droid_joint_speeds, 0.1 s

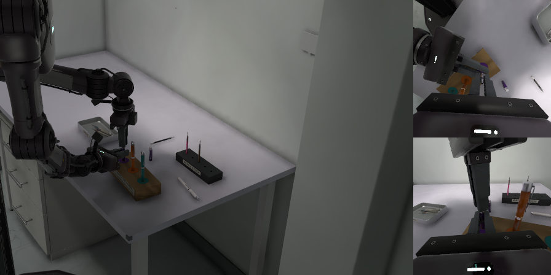R joints 1 2 -80 53 39 19 -155, 323 162 75, 72 66 -20, 67 -74 0, 9. L joints -21 6 -19 109 23 -86 153, 323 161 114, 0 1 -100, 41 91 1, 9. Torso joints 900. Base. Camera 203 -1387 998, 22 85 -48, 97 -22 6

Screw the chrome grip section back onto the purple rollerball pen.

[0.00, -0.01, 0.00, -0.01, 0.00, 0.00, 0.00, 1.00, 0.00, -0.01, 0.01, 0.00, -0.01, 0.00, -0.01, 1.00, -0.001, 0.000, 0.000, 0.00]
